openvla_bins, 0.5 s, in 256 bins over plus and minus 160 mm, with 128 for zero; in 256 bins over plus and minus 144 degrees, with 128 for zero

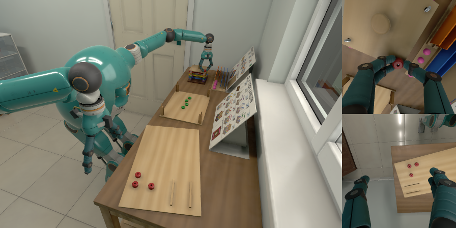R -204 109 562, -3 82 57, 31 -54 78, 126, tips 0 -75 146, 12 74 147, -12 74 147. L 273 -356 1478, -2 83 56, 100 -3 9, 16, tips 0 17 145, 12 -15 146, -12 -17 146. Base. Camera 666, 3 -82 -57

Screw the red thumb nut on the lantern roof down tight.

128 128 128 128 128 128 255 128 128 128 128 128 128 128 128 128 127 128 127 127 172 158 3 128 127 128 128 128 127 128 128 128 128 128 128
